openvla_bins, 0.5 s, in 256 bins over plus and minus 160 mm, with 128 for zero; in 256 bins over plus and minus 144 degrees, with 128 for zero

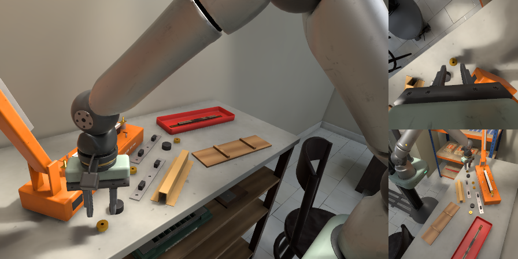R -196 167 517, -13 88 45, -95 1 -30, 34. Base. Camera 465, 13 -88 -45

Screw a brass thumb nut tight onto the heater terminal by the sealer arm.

126 142 135 128 128 128 79 128 128 128
